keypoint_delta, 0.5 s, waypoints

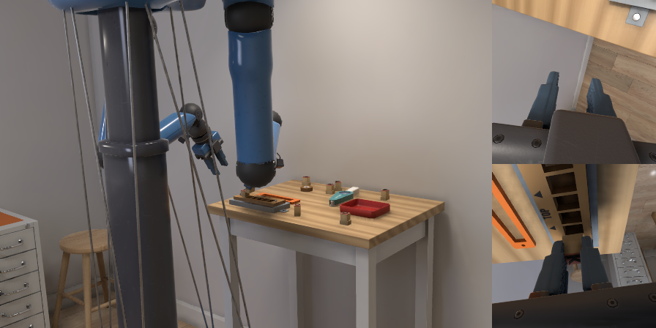R 2 402 1770, -26 90 34, -68 8 -73, 20. L -106 370 1898, 35 85 40, -58 53 -62, 37. Base. Camera 475, -1 19 98, 100 4 0

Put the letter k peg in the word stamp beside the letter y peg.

R499511500485500488512497517 L500500500 B500500500
